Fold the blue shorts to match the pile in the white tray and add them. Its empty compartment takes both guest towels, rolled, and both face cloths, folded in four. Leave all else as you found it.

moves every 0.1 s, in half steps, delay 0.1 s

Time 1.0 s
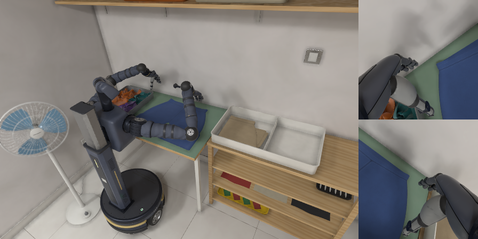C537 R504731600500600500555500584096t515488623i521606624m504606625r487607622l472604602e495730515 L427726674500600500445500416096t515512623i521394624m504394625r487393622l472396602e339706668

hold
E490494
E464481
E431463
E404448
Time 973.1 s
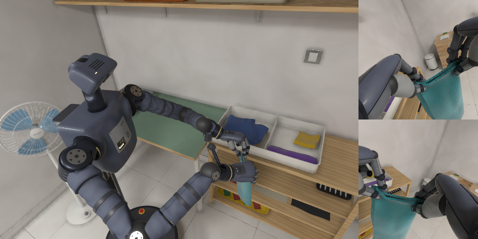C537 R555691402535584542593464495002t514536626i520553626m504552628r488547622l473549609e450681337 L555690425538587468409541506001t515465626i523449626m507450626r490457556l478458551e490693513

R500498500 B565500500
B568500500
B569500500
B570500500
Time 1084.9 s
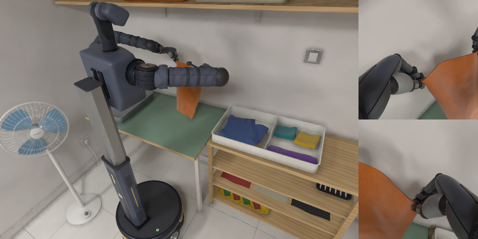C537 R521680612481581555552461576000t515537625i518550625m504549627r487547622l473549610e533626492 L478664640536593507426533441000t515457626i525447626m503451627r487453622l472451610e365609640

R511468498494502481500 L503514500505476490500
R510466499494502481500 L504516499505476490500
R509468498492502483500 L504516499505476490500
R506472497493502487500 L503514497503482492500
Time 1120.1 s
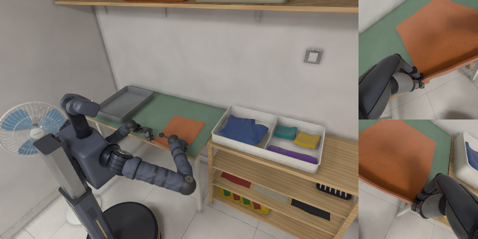C537 R473773522483598504553506585000t515538625i518551626m504549627r487547622l473549610e486727418 L422773553511598486447493415000t515456625i525447627m503450627r487453622l472451610e336770543

R506500511473500514500 L507500512475500517500e527468540
R506502511474500515500 L506500511475500517500e524468537
R507502512474500515500 L506502511475502517500e522468534
R509504511474500515500 L507504512475502517500e519468534
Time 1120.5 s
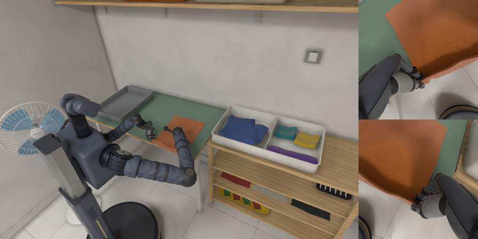C537 R474773523472595484551529581000t515538625i518551626m504549627r487547622l473549610e487727430 L423773555498595468449471419000t515456625i525447627m503450627r487453622l472451610e342763552

R506506511474500513500i501486494 L507506512474500515500e518468532
R506508511474500513500 L506508511474500515500e517470528
R506510511474500515500 L506510511477500516500e515470526
R506512511474500515500 L507510509477500516500e517468525
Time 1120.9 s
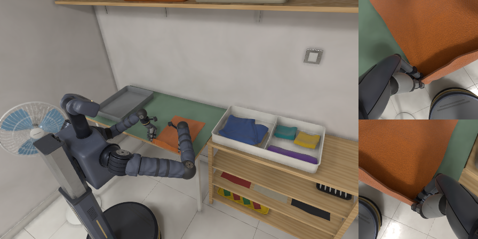C537 R475774525462586466546550573000t515538625i517551626m504549627r487547622l473549610e487727441 L424774557486586450454450427000t515456625i525447627m502450627r487453622l472451610e346756558

R506512511476500514500 L507512509477500516500e517468522
R506510508480500510500 L505510509480500513500e512476516
R504506505488498507500 L502506506486500508500e509484511
R501502502494498502500 L501502502
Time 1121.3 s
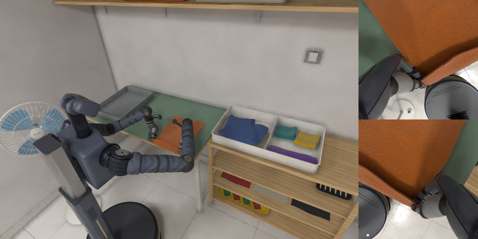C537 R476776526454575453541565564000t515538625i517552626m504549627r487547622l473549610e485727452 L425776558477575438460434436000t515456625i525447627m502450627r487453622l472451610e349750563

hold
L500500500500500500500
R500500500
hold
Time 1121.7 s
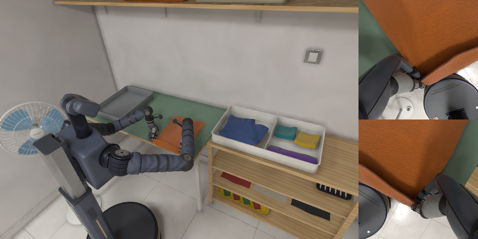C537 R476776526454574451540566563000t515538625i517552626m504549627r487547622l473549610e485727454 L425776558477574436461433437000t515456625i525447627m502450627r487453622l472451610e350749564

Rt502522491
R500498500503500498500t502516494i503491497m500497497r500503500l499503500 L500498500505500496500t502484494i496511496m502504497r500496500l499496500e492496506
R501496502508500497500t501503498i503501499m500507499r500511501l498512501 L501496502508500494500t501500498i496500499m501494499r500489501l499491500e487492513
R501494502512502493500t500495499i503512501m500512500r499517502l499514501 L500494503512500493500t500511499i498492499m501488500r500486500l500486500e481486518
R500494503517500489500t499493500i502511500m500513500r500512500l500509500 L501492502517500489500t501513499i498490499m501488499e479482522
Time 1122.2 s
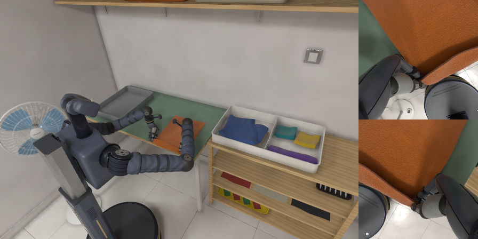C537 R476776527455576453541564565000t516538625i519553626m504551626r487551622l472553610e485727453 L425776559478576439459436435000t514457625i524446627m503448627r487449622l472448609e349748565

R500494503518500491500t499492500i502509499m500508499l501505499 L500494503519500488500t502512499i498490498m501492498r500494499e476482521
R500494503518500491500t500496500i501502499m500503499l501503499 L500496503517500489500t501506500i499496500m500498499l501497500
R501496502517500489500t500499500 L501496502517500489500t500501500i499500500
R501498502517500489500 L501498502517500489500t500498500i500499500m499500500r500502500l500501500
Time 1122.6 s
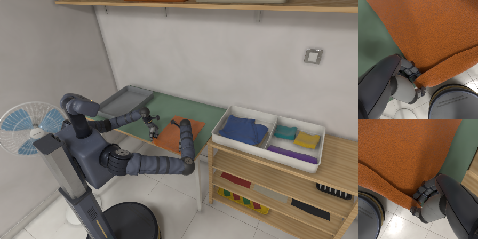C537 R476775528460584464545552572017t515531624i522563625m504563625r487563622l472563609e486727447 L425775560485585449454448427019t515470624i521436625m504436625r487438622l472437610e344745569

R501498502519500488500 L501500502519500488500t500491498i500502499m500502499r500503500l500503500
R501500502519500488500 L501500502519500488500t501487497i500504499m500503499r500503500
R501502502518500491500 L498502501518500491500t501487497i500505499
R500502503518500491500 L500502503517500489500t501493498
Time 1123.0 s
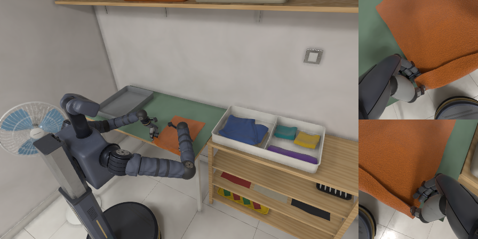C537 R477775529469592477550536579017t515531624i522563625m504563625r487563622l472565609e487728439 L426775561493593463450465421006t516460622i521439624m504439625r487441621l473439610e340746569

R500502500519500488500 L501502502517500489500t500499500m500501500r500502500l500502500
R500502500517500489500 L500502500517500489500t500502501i500501500
R500504500514500492500 L499504498514500492500t499503501i500499500
R500504500511500494500 L500504500511500494500t499504501r500501500
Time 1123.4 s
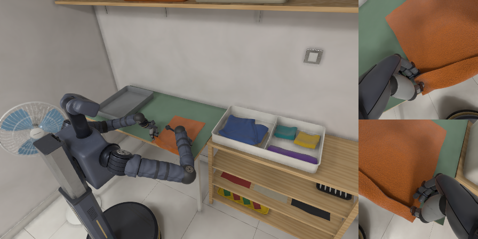C537 R477776529476596488552523583017t515531624i522563625m504563625r487563622l472565609e487729435 L426776561500596474448477418003t516458622i521440624m504440625r487442622l473440610e337747569

Ll500501500
Lt500503501i500499501
Lm500499501
Lt500502501
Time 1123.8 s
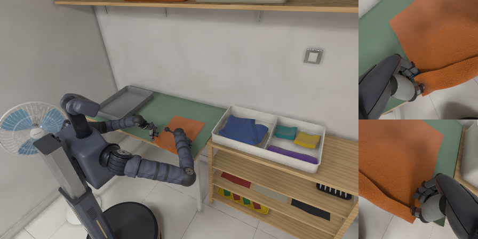C537 R477776530479597493552518583017t515531624i522563625m504563625r487563622l472565609e486730432 L427776561502598478448483417007t515462623i521439624m504440625r487443621l473442610e336748569

hold
Rt500496500i499504500m500505500r500505500l500505500
R501498504503500498500t500487500i499513500m500513500r500513500l500512500 L501500502502500499500t500505501i500496500m500496500r500495501l499495500
R503498508506500495500t500487500m500513500r500513500l500512500 L504498505505500496500t500513501i500490500m500490500r500487501l499488501
R505500509509500495500i500509500l500509500 L504498505506500495500t500517500i500486500m500486500r500482500l500484500
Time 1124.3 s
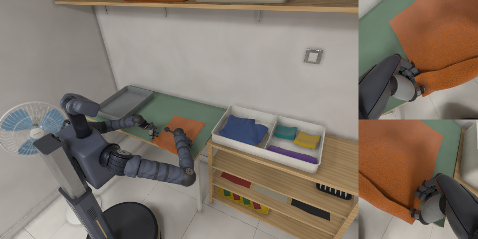C537 R478776530480598494552516584033t515523624i521571625m504571625r487571622l472573610e486730432 L427776562503598479448484416014t515466624i521437625m504437625r487441622l472439610e336748569

R506500508509500495500 L502498506505500496500t500514500m500489500r500487499l500489500
R506500508509500495500 L503500508505500496500r500492499l501491499
R505500509508502494500 L503500508506500498500e499494506
R505500509506500495500 L504500505506498498500m500499500
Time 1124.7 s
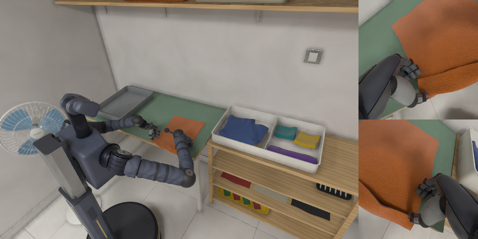C537 R479776533484599501553508584044t515517624i521576625m504577625r487577622l472579610e486731431 L428776563506598483447489416043t515482625i521424625m504424626r487424621l472423609e336748569

R505498509508500497500 L505498506506498495500
R506498508509500495500 L504498505506500495500l500499500
R503500508508500494500 L502498506505500496500
R501500504
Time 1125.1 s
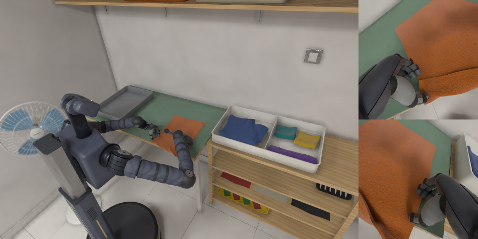C537 R481776534487599506553502585044t515517624i521576625m504577625r487577622l472579610e486731431 L429776565509599488447494415044t515483625i521424625m504424626r487424621l473422609e335748569

hold
hold
hold
hold
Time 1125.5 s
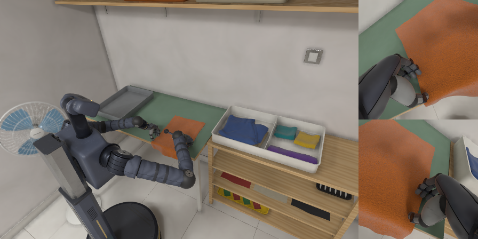C537 R481776535488599507553500585044t515517624i521576625m504577625r487577622l472579610e486732431 L429776565509599488448495415044t515483625i521424625m504424626r487424621l472421609e335748569

hold
hold
hold
hold
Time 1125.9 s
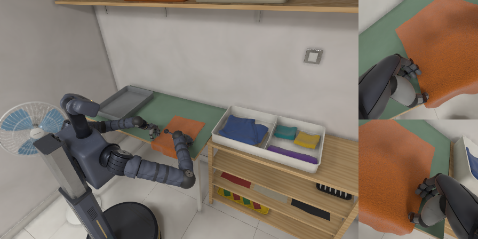C537 R481776535488599507553500585044t515517624i521576625m504577625r487577622l472579610e486732431 L429776565509599488448494415044t515483625i521424625m504424626r487424621l472421609e335748569

hold
hold
hold
hold
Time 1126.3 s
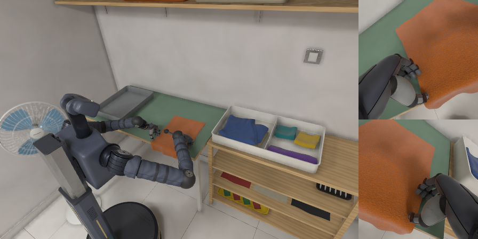C537 R481776535488599507553500585044t515517624i521576625m504577625r487577622l472579610e486732431 L429776565509599488448494415044t515483625i521424625m504424626r487424621l472421609e335748569

hold
hold
hold
hold
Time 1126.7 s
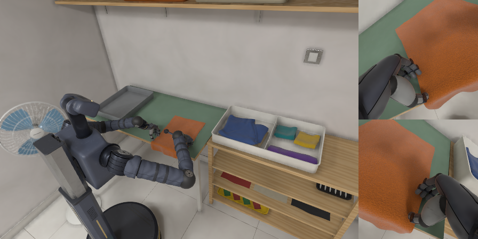C537 R481776535488599507553500585044t515517624i521576625m504577625r487577622l472579610e486732431 L429776565509599488448494415044t515483625i521424625m504424626r487424621l472421609e335748569

hold
hold
hold
hold
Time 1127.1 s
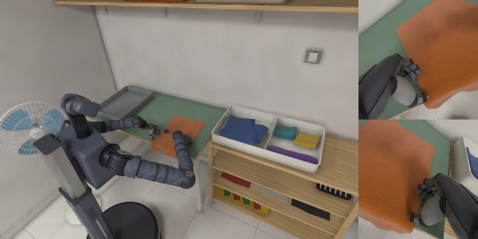C537 R481776535488599507553500585044t515517624i521576625m504577625r487577622l472579610e486732431 L429776565509599488448494415044t515483625i521424625m504424626r487424621l472421609e335748569

hold
hold
R499488496503500500500t500498500i500502500m500502500r500502500l500502500 L500488497503500498500t500502500i500498500m500498500r500498500l500498500
R495476491504500499500t500496500i500504500m500504500r500504500l500504500 L501476492506500495500t500504500i500496500m500496500r500495500l500496500
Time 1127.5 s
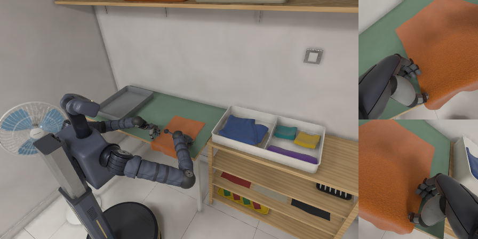C537 R481776535488599507553500585044t515517624i521576625m504577625r487577622l472579610e486732431 L429775565509599488448495415044t515483625i521424625m504424626r487424621l472421609e335748569

R489466483504500499500e507480479 L500468487508502494500r500496500
R485464478507500499500 L500466480511502491500
R483470475516498495500 L496472475517500486500
R478480472524498489500 L491480469522500483500
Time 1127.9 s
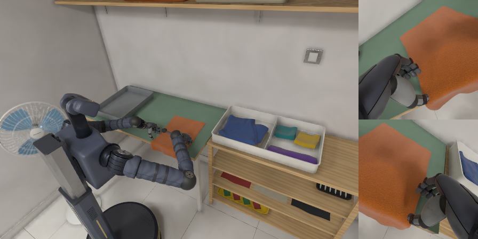C537 R478769532489599513553495585052t515514624i521580625m504580625r487581622l472583610e487728426 L429769562516599496447505415051t515486625i521420625m504420626r487420621l472418609e336747570

R472486468530500486500 L487486464525502480500
R470488468532500485500 L483490460527502479500
R468492466532498485500 L483492455528500478500e487516490
R468496466532498485500 L483494455528500478500
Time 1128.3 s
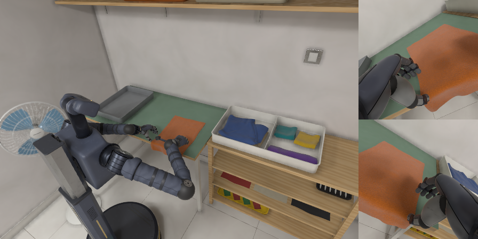C537 R473765526500594534551471581052t515514624i521580625m504580625r487581622l472583610e484728413 L427765555531594514449529419051t515486625i521420625m504420626r487419621l472418609e332750568

R470500468532498485500 L482500458528502481500
R470504468532498485500 L482504458528502481500
R470512468530498484500 L482510458530502479500
R470518465530500484500e466520453 L484518457530502479500
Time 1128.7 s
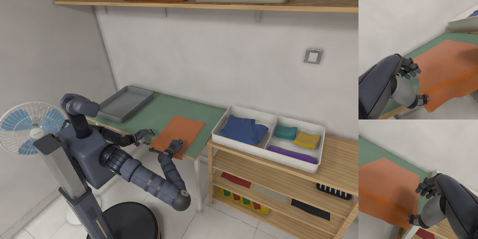C537 R466765519509583555545447572052t515514624i521580625m504580625r487581622l472583610e479730400 L423765546545583533455553428051t515486625i521420625m504420626r487419621l472418609e330754564

R471526467530500484500 L485526458528502481500
R472532468532498482500 L485530461528502481500e493522478
R478536472532498482500 L487532467530502479500e494518479
R483538478530498484500 L489534476530502479500e495516481
